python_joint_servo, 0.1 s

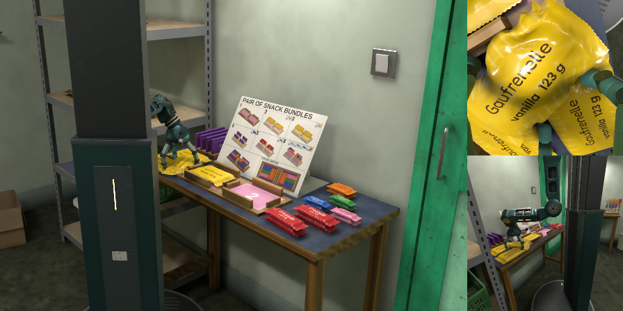R joints 14 -9 99 -39 -88 -89, 309 -123 23, 4 1 -100, 23 97 2, 116, tips 0 -90 150, 48 28 152, -47 27 153. Torso joints 777. Base. Camera -1532 -385 730, 94 2 -34, 2 -100 1
arm.servo_j([0.237, -0.159, 1.733, -0.678, -1.541, -1.553])
arm.gripper.move(0.116)
arm.move_thumb(0.000, -0.090, 0.150)
arm.move_index(0.048, 0.028, 0.152)
arm.move_middle(-0.047, 0.027, 0.153)
torso.move(0.777)
base.move(0.000, 0.000, 0.000)

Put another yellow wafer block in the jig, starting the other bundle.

arm.servo_j([0.243, -0.161, 1.734, -0.673, -1.537, -1.555])
arm.move_thumb(0.000, -0.087, 0.152)
arm.move_index(0.048, 0.028, 0.153)
arm.move_middle(-0.048, 0.027, 0.153)
